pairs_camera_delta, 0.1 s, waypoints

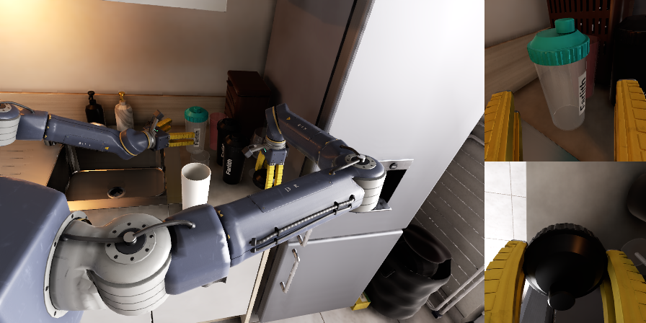R 83 65 1041, -12 80 59, -25 -60 76, 85. L -234 -121 1171, 60 -27 76, 77 46 -45, 106. Camera 754, 13 -80 -59

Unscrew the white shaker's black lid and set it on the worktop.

R: position x=-11 y=+52 z=+36 rotation rx=-0.1 ry=+4.0 rz=+3.2 grip=-9 | L: position x=+1 y=-1 z=+4 rotation rx=+0.1 ry=-0.6 rz=-0.7
